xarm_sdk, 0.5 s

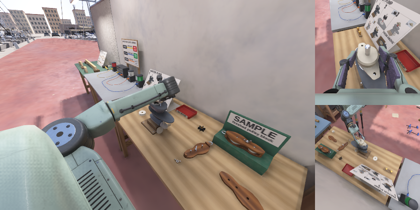R 692 480 1043, 45 70 -56, 84 -54 0, 59. Base. Head 41 32. Camera 223 59 1370, 64 56 -53, 66 -75 0
arm.set_servo_cartesian([692.4, 479.5, 1043.4, 179.9, -56.1, 57.3])
arm.set_gripper_position(417)
base.move(0.0, 0.0, 0.0)
head.move(41.2, 32.3)

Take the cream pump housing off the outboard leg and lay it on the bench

arm.set_servo_cartesian([692.3, 479.5, 1107.8, 179.8, -56.2, 57.3])
arm.set_gripper_position(358)
base.move(0.0, 0.2, 0.0)
head.move(41.1, 32.3)
